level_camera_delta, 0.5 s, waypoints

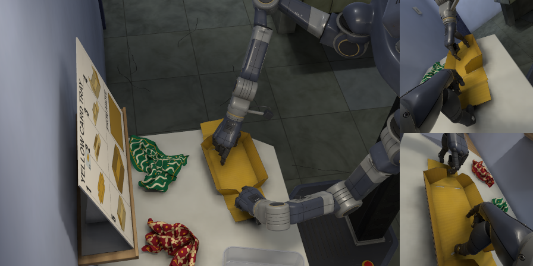R 115 1468 1066, -1 100 -1, -49 -1 -87, 51, tips 14 0 124, 15 89 125, 6 43 74, -10 40 66, -21 39 59. L 177 1469 851, -6 99 12, 44 13 -89, 33, tips 15 -13 109, 16 -77 108, 6 -44 74, -10 -40 66, -22 -39 60. Base. Camera 1484, 1 79 62, 100 -1 0

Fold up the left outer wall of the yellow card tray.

R500520504499501499485t506524500i502498500m500500500r500500500l500500500 L495489519501501499487t503488493i500500500m500500500r500500500l500500500 B500500499
